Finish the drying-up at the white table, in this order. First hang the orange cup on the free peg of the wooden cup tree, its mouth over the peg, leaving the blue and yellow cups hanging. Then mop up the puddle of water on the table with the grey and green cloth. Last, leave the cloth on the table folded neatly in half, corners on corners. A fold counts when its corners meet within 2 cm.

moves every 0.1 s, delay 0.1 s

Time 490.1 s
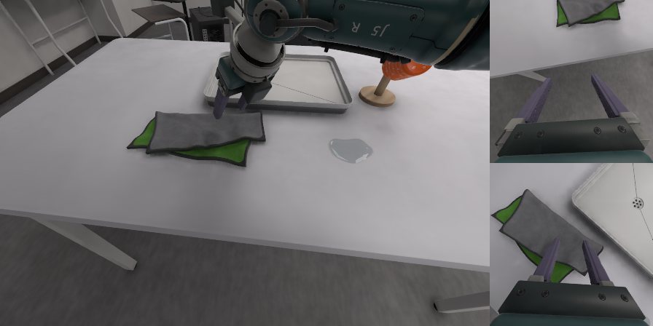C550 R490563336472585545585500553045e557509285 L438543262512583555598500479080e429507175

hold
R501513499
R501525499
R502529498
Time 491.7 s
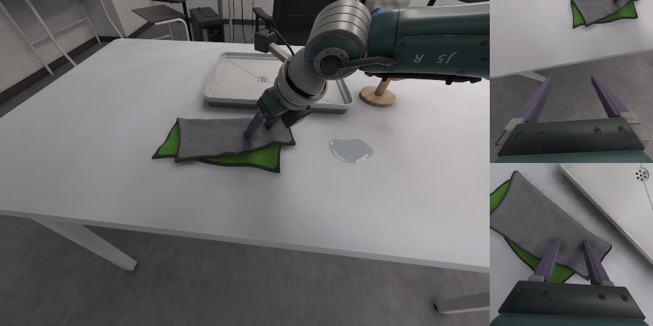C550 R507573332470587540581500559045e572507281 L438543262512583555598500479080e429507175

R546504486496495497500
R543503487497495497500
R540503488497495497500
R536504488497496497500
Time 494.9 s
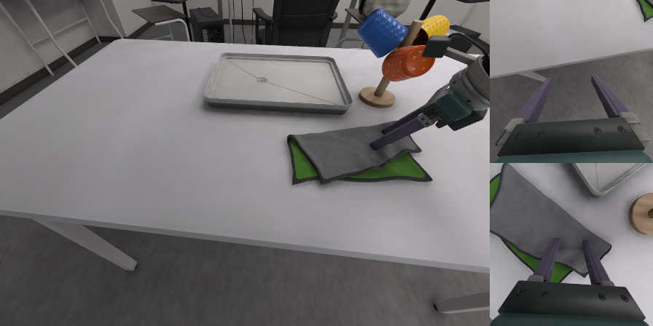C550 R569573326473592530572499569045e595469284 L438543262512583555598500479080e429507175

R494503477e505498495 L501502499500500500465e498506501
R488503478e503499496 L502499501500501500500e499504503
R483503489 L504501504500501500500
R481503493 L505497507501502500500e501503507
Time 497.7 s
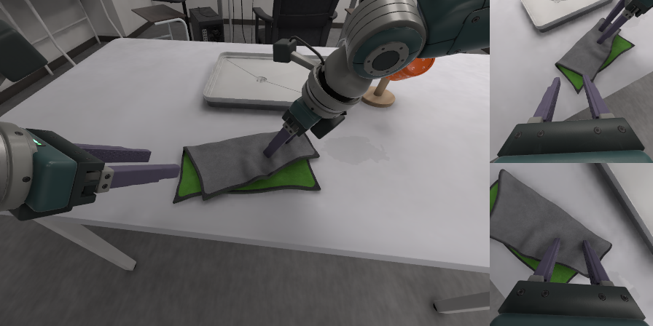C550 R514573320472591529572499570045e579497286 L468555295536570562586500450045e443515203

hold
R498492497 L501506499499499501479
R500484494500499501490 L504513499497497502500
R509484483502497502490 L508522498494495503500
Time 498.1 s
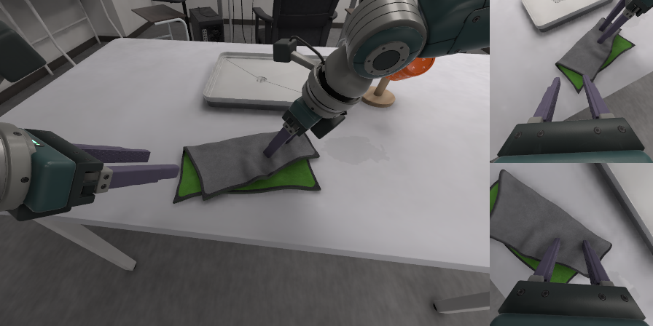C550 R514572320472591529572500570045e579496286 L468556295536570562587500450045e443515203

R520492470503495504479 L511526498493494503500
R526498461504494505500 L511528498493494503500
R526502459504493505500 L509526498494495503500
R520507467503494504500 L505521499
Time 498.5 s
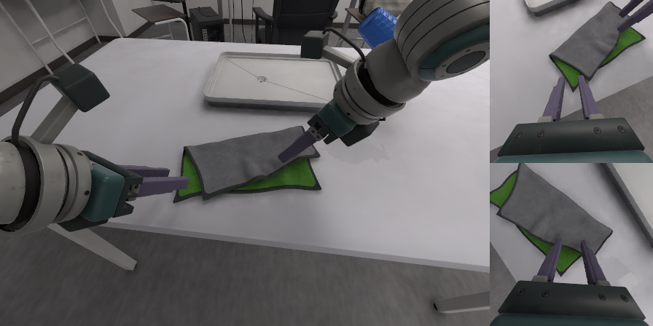C550 R519568312468590531569500573038e589488284 L471564295530575559589499455026e448517205

R514512476502496503500 L502516499498499501500
R506514488 L500512499
R502513495500499500500 L499509500
R500508500 L499506500
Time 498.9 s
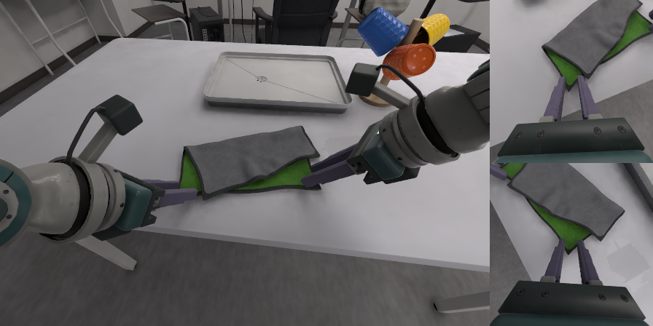C550 R526571301461586532564500577024e593485281 L473571295526579556591499459024e451517206

R501504500
R501502500
R501502500500500500490 L500504499499500501490
R501502500500500500490 L500504499499500501490
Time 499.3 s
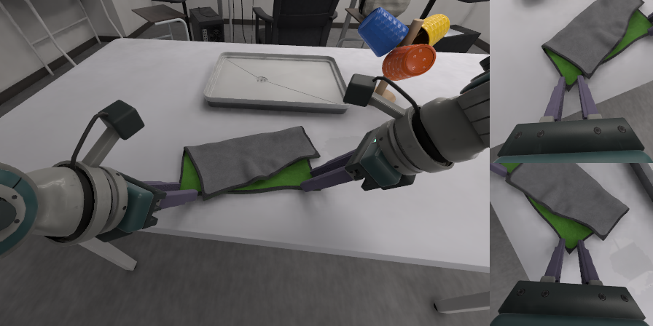C550 R526573300461586532563500578024e593486280 L473573295526578556591500458024e452517206

R501502500500500499490 L500503499499500500490
hold
R501502500499501499490
R501502499499501500493 L501504498499500500492
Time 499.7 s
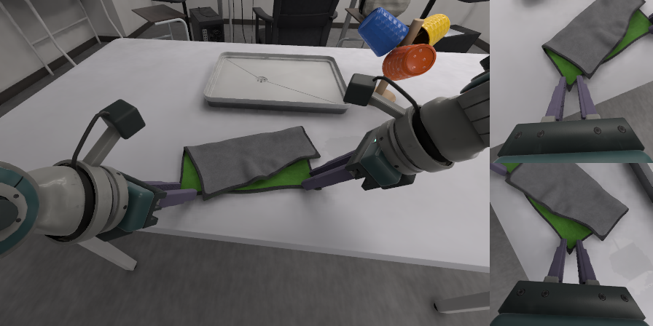C550 R526573300461586532563500578014e593486280 L473573295526579556591500458016e452517206

R501502499500500500493 L501504498499500500493
hold
hold
hold
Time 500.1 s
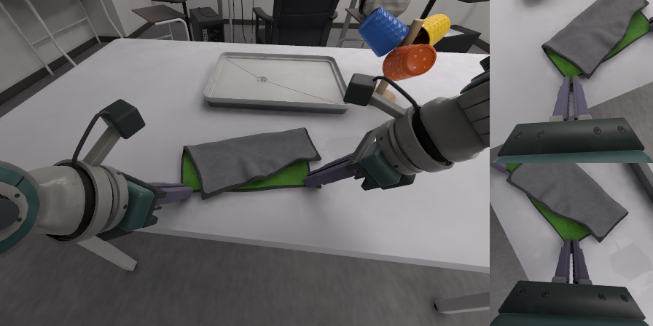C550 R526573300461586532563500578004e593486280 L473573295525578557591500459006e452517206

hold
hold
hold
hold
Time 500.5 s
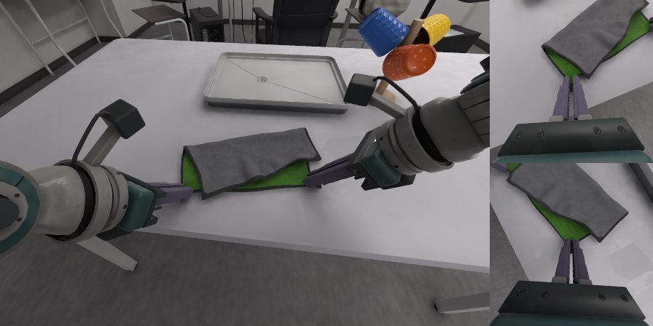C550 R526573300461586532563500578004e593486280 L473573295525578557591500459006e452517206

hold
hold
hold
hold
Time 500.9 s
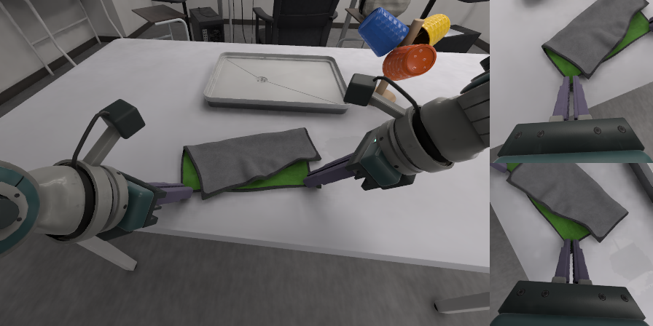C550 R526573300461586532563500578004e593486280 L473573295525578556591500459006e452517206

hold
hold
hold
hold
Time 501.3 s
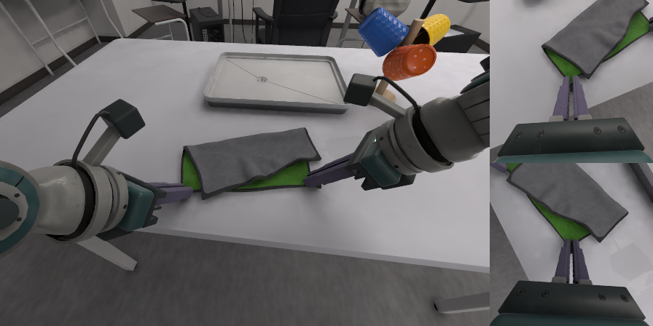C550 R526573300461586532563500578004e593486280 L473573295525578556591500459006e452517206

hold
hold
hold
hold
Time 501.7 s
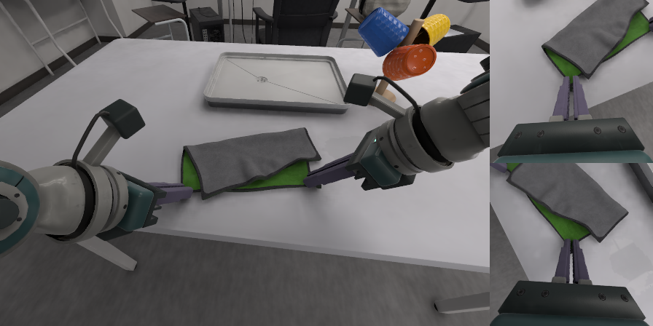C550 R526573300461586532563500578004e593486280 L473573295525578556591500459006e452517206

hold
hold
hold
hold
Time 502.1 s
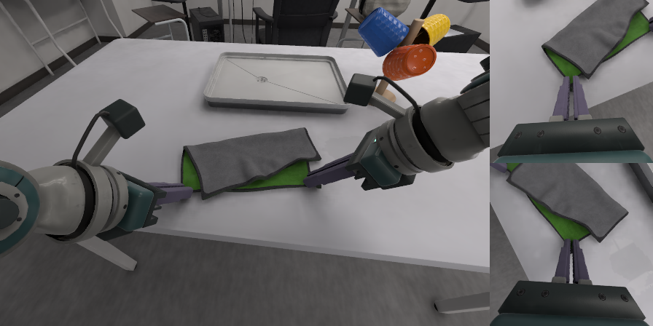C550 R526573300461586532563500578004e593486280 L473573295525578556591500459006e452517206

hold
hold
hold
hold
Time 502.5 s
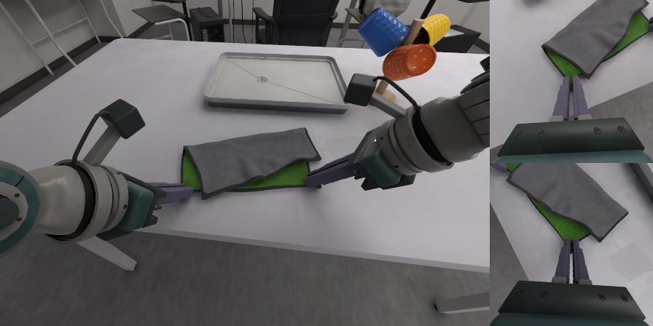C550 R526573300461586532563500578004e593486280 L473573295525578556591500459006e452517206

hold
hold
hold
hold
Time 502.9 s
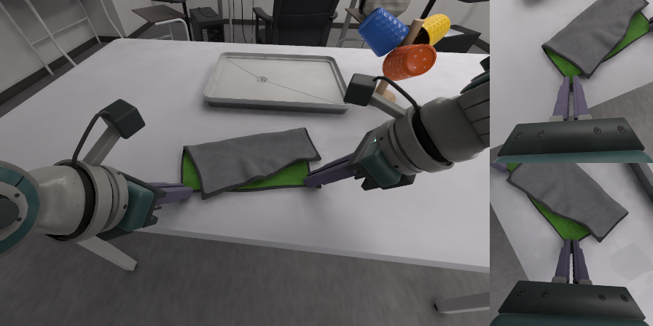C550 R526573300461586532563500578004e593486280 L473573295525578556591500459006e452517206

hold
hold
hold
hold
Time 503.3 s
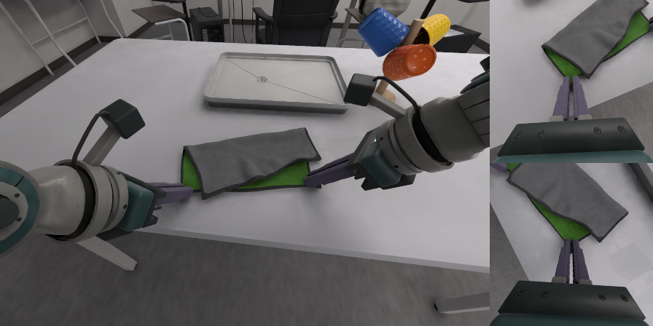C550 R526573300461586532563500578004e593486280 L473573295525578556591500459006e452517206

hold
hold
hold
hold
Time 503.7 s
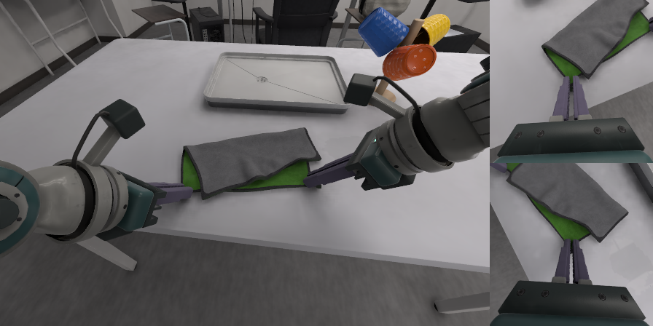C550 R526573300461586532563500578004e593486280 L473573295525578556591500459006e452517206

hold
hold
hold
hold
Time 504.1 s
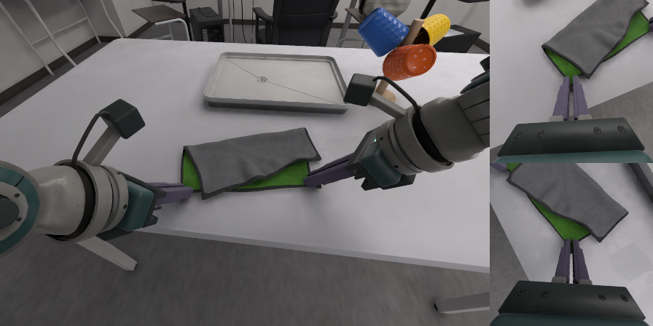C550 R526573300461586532563500578004e593486280 L473573295525578556591500459006e452517206

hold
hold
hold
hold
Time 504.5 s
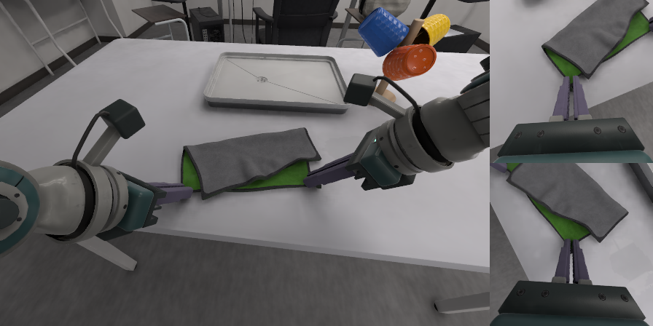C550 R526573300461586532563500578004e593486280 L473573295525578556591500459006e452517206

hold
Re497498505
hold
Re495495508 L501503497
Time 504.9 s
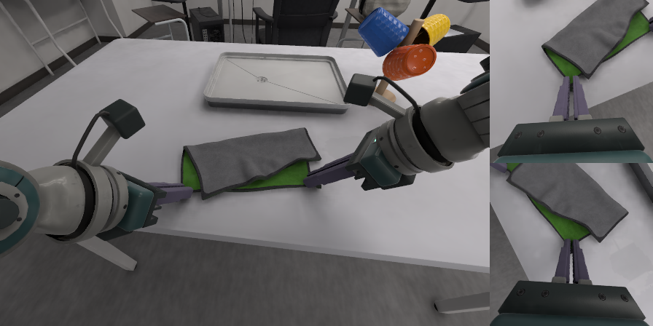C550 R526573300461586532563500578004e593486281 L473573295525578556591500459006e452517206

hold
Re495495508
hold
R501495500500499501500e498491506 L500498497499499500500
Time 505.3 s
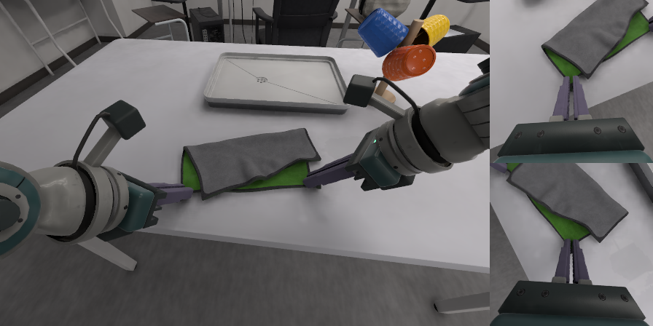C550 R526573300461586532563500578004e591485283 L473573295525579556591500458006e452517206

R500481500501496503500 L500487497499498500500
R497465501502493506500 L499473497500496500500
R495454503504490508500 L498461498500495500500
R492450505505488511500 L497457496500494500500e496500496
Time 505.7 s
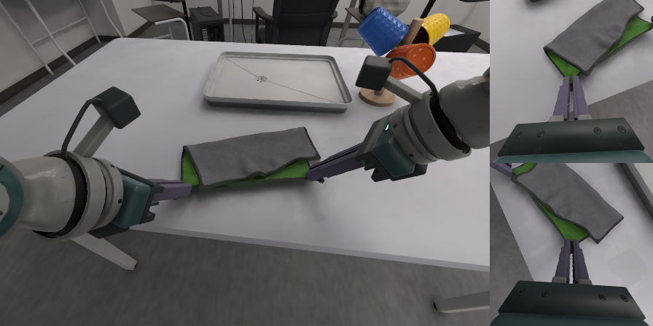C550 R526566300456584531559502580004e592478285 L473568294524579557592500461006e451517205

R490448506505486513500 L497453495500493500500
R489450506505485513500 L496453492500492500500
R489452507505485513500 L495451491500491500500
R490456506505485513500 L494452489500491500500
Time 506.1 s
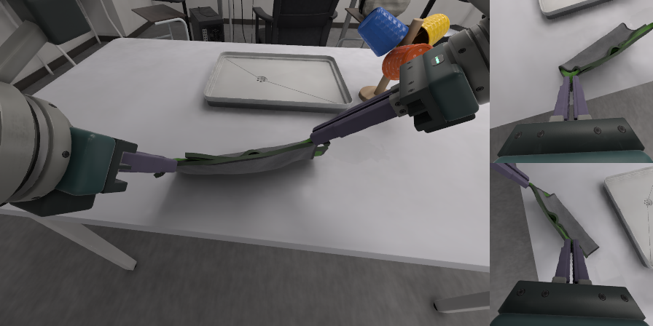C550 R522547302438574527544504590004e597461281 L472550292519579559595500469006e449517204

R491460506505486512500 L495455489500491500500
R490460506505486512500e514506477 L495455489500491500500e487487513
R489458506505486513500e510507483 L495454489500491500500e478478517
R488456506505486514500 L494454489500491500500e473471519
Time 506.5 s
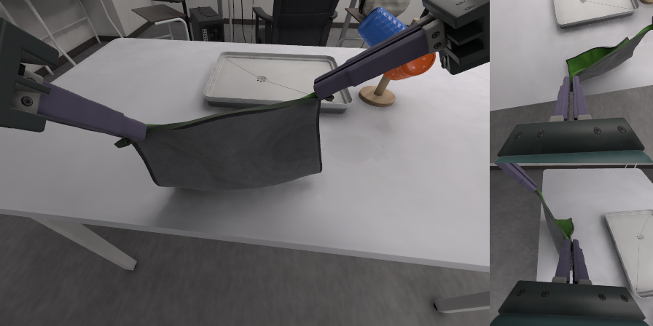C550 R520532304425563519528504596004e602459272 L470534288512579561598500480005e446514207

R491464504504488511500 L496464491499493500500e478473516
R494474503503491508500 L498475493499495500500e485479512
R497486502 L498487497e492488507
hold
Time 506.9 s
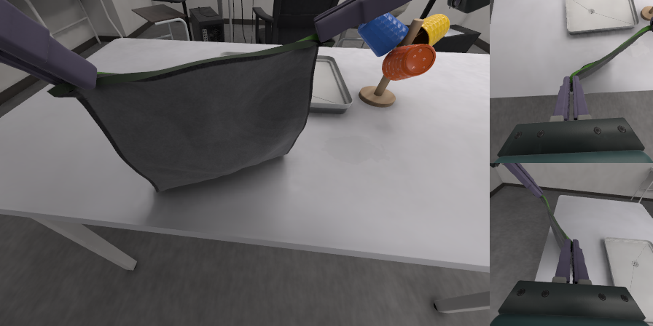C550 R516517306413549508509500600004e604461269 L468517284505579561600500492005e438505213

R500500500500500501500 L500500500
R500500500
hold
hold
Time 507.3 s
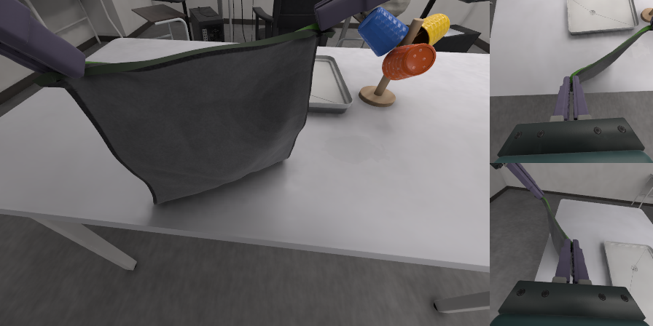C550 R515515306412547507508500600004e604461269 L468516284505579561600500492005e437503214

hold
hold
L501500501
hold
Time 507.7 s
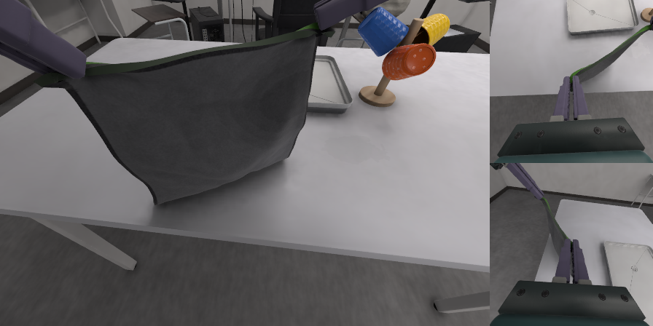C550 R515515306412547507508500600004e604461269 L468516284505579561600500492005e437503214

hold
hold
hold
hold
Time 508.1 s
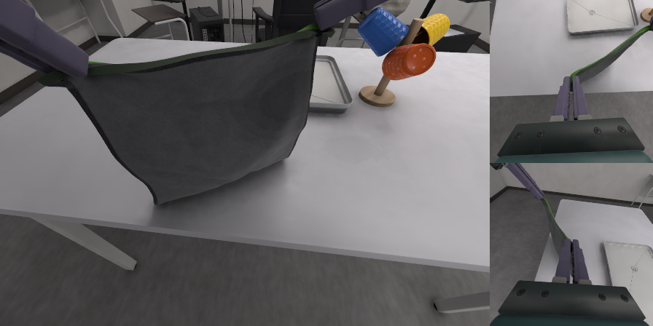C550 R515515306412547507508500600004e604461269 L468516284505579561600500492005e437503214

hold
hold
hold
R495504511500501497500 L495504511e494493501
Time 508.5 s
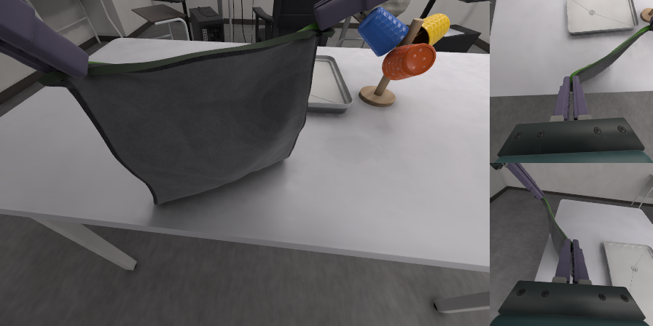C550 R515515306412547507508500600004e604461269 L468516284505579561600500492005e437503214

R489509522499502494500 L489509522e492490502
R484512532498503492500 L484511531
R484513534498504491500 L484512532
R484515535498505490500 L485514534
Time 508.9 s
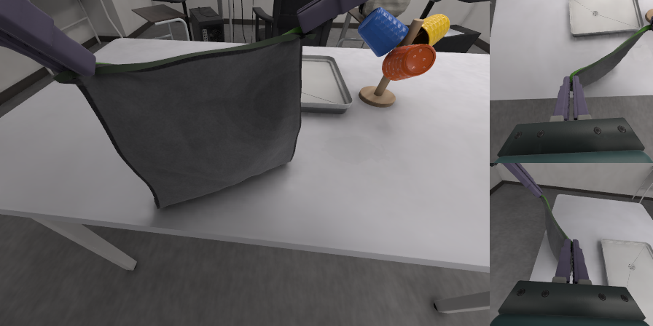C550 R513517312414551508509501600004e601462276 L466518289505579561600500492005e435501215

R484517533498506490500 L484516533
R485522531498506489500 L485520532
R487526529498507487500 L486524529
R489530526497507485500 L488529526
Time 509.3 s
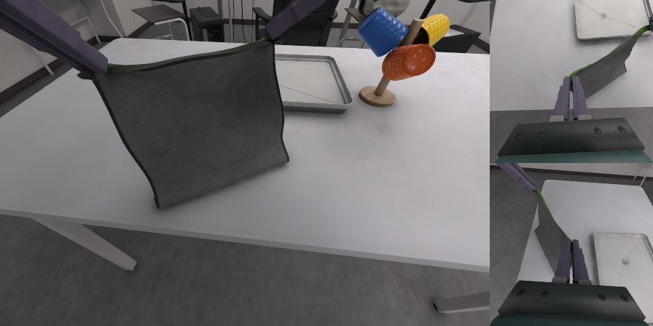C550 R506525326423563511516502599004e592468286 L459525303505579561600500492005e437499219

R490532524497508485500 L489530522
R491534522497508484500 L490532521
R491534520498508484500 L491533520
R493529517498507486500 L492530518
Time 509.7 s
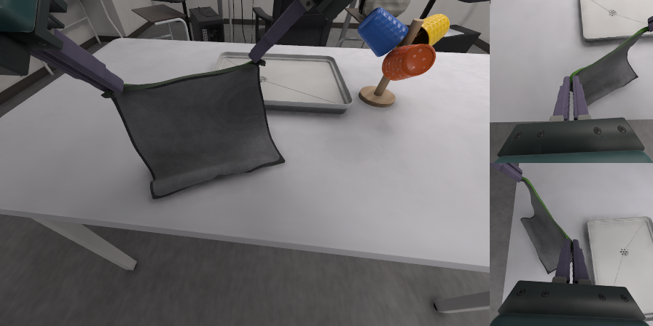C550 R502535335437576514525503597004e581476295 L455535312505579561600500492005e441499222

R495523513498505489500 L494525514
R498513508499503494500 L496515509
hold
hold
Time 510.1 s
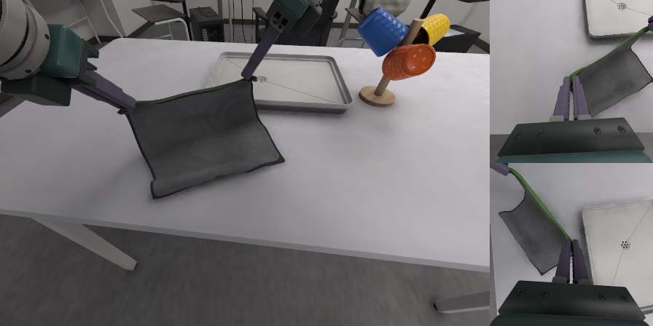C550 R499546341452586516533501595004e570480299 L452546318505579561600500492005e446498226

hold
R500500500
hold
hold
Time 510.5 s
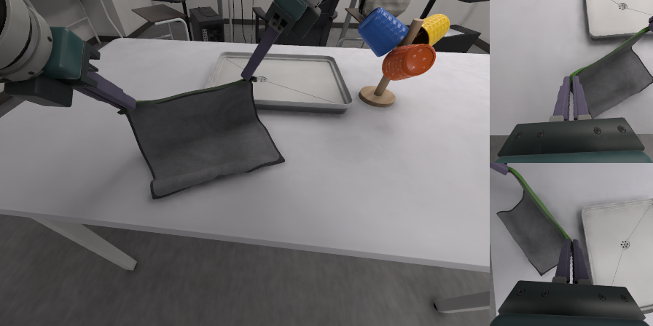C550 R499546341453587516533500594004e570480299 L452546319505579561600500492005e446498226

hold
hold
hold
R497492505 L497492506503499500500
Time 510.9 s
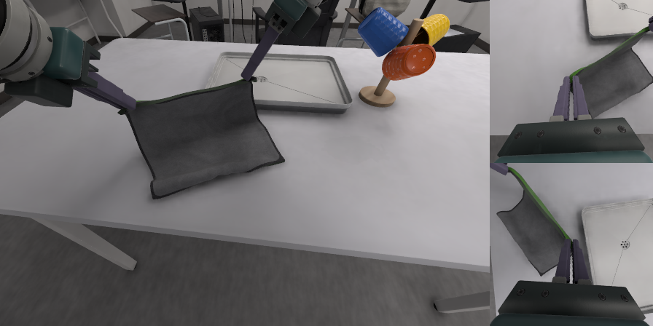C550 R499546341453587516533500594004e570480299 L452546319505579561600500492005e446498226

R494483511501500501500 L493483513507498499500
R491476515501500502500 L490476518510497499500
R491478516501500502500 L489477519511497500500
R492491515 L490490517509497500500
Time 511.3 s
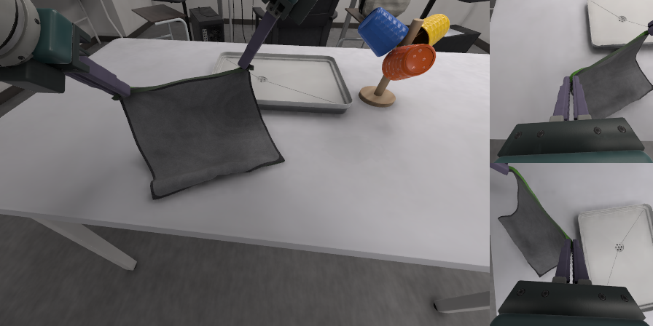C550 R497541345452586517533500594004e568479300 L449541323504574567600500494005e445497227

R493507513500500501500 L492506515507498500500
R495518509 L495518510
R498520505 L497521505
R500514502 L499514502
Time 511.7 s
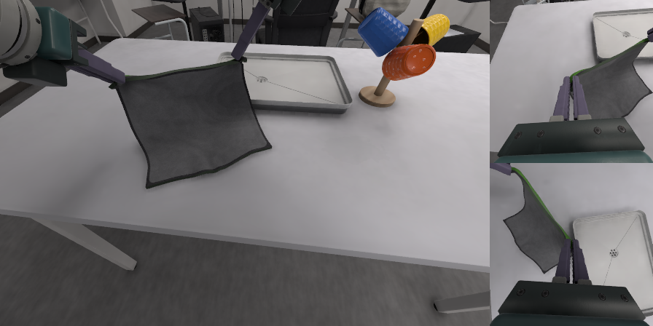C550 R494542350450585517533501594004e563481301 L446541328502567574600500497005e448496229

hold
R500501500 L499501500500499500500
hold
hold
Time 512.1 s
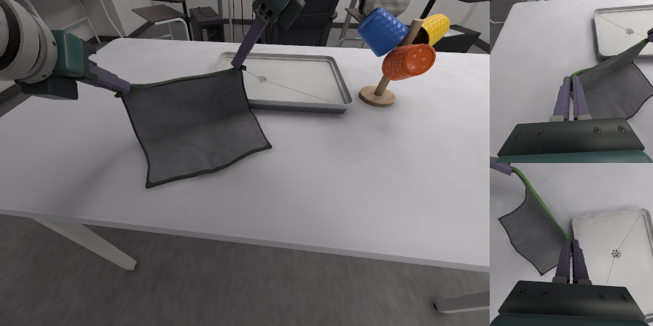C550 R494545350450585517533500594004e561482301 L446545329502567574600500497005e449496230

hold
L500500500
hold
hold
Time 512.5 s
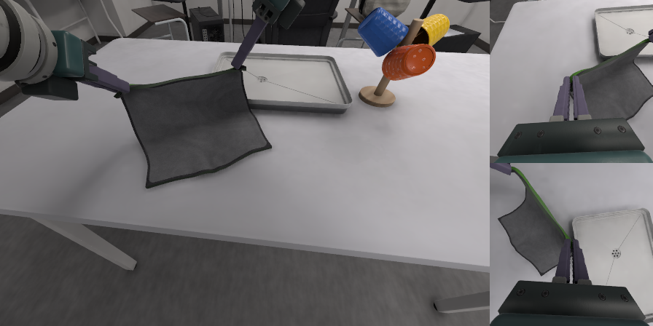C550 R494545350450585517533500594004e561482301 L446545329502567574600500498005e449496230

R505506491 L504506491498501500500
R509512482500501499500e518497496 L509512481496502500500
R513517474 L512518472495503500500
R514517471500501499500 L513519470494503500500
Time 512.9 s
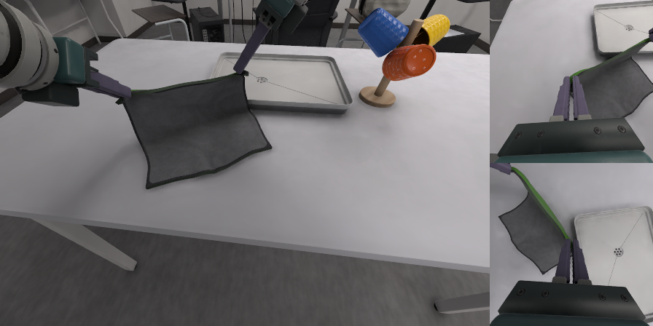C550 R496547347451585518533500594004e565482300 L447547326502569572600500497005e448498227

R515518471499501499500 L513519470494503501500
R515519471499501499500 L514519470494503501500
R514520472499501499500 L513520471494503500500
R513521474500501499500 L511521473494503500500
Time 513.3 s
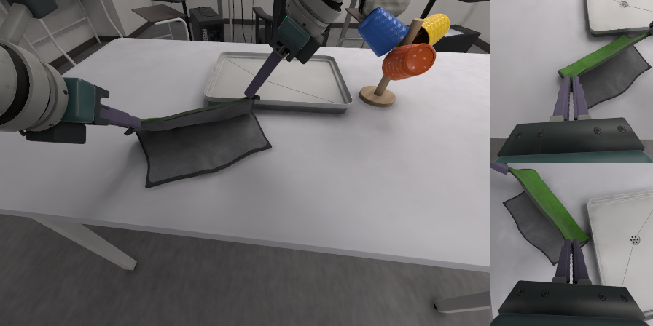C550 R501554336452586518535500594004e573482297 L452554314504574567600501493006e445505219

R511522478500501499500 L509522477495503500500
R509522482 L508522482497502500500
R507523486 L506523486498501500500
R506522490 L505522490
